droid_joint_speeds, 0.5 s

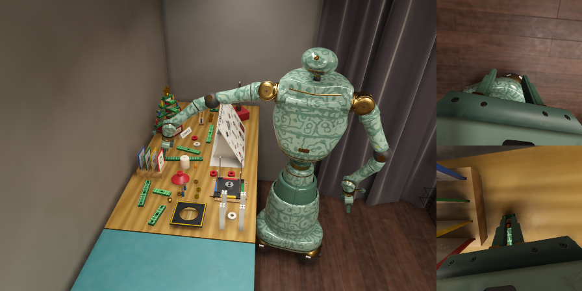R joints 32 78 -72 34 -73 50 5, 240 -810 815, 9 -24 -97, -95 -30 -1, 10. L joints 12 37 -105 66 14 -46 24, 27 339 496, -4 19 -98, 100 2 -4, 54. Torso joints 354. Base. Camera 1644 -46 1954, -79 -23 -56, -28 96 0

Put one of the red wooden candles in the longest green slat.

[-0.03, 0.13, -0.01, 0.21, -0.01, -0.05, 0.14, 1.00, 0.00, 0.00, 0.00, 0.00, -0.01, 0.01, 0.00, 0.51, -0.001, 0.000, 0.000, 0.000]
